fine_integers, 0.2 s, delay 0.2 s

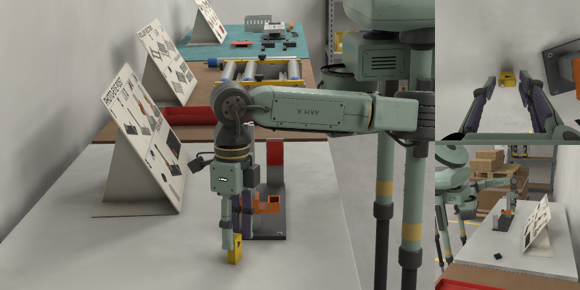R 510 425 54, 1 0 -100, -43 -90 0, 46. Base. Camera 523 1598 583, 1 -96 -29, -100 0 -4
50981,42539,5435,-30641,6854,-111,4615,0,0,0

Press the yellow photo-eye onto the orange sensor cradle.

50947,42631,5255,-30768,6883,-1166,4616,-3,3,0
